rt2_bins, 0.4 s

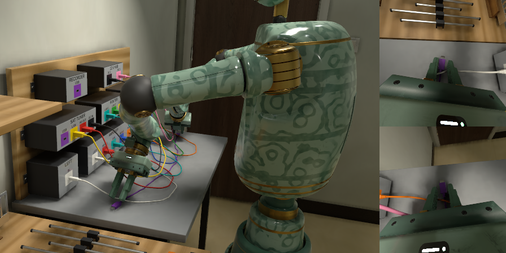R 446 -432 31, 11 -67 -74, -99 -16 0, 26. L 452 230 34, 14 65 -74, 98 -22 -1, 23. Base. Camera 82 1110 531, 19 -94 -29, -97 -22 7

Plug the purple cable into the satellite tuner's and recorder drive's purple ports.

0 129 124 116 129 128 129 195 128 128 114 128 128 128 202 128 128 128
